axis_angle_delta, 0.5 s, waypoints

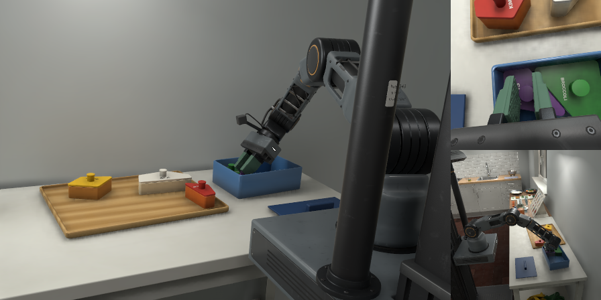R 605 -9 70, -10 67 -73, 99 15 0, 20. Base. Camera -546 606 493, 87 -42 -28, -42 -91 7

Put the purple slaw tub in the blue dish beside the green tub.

position: 0.0 0.0 0.0; gripper: 3.5
base: 0.0 0.0 0.0
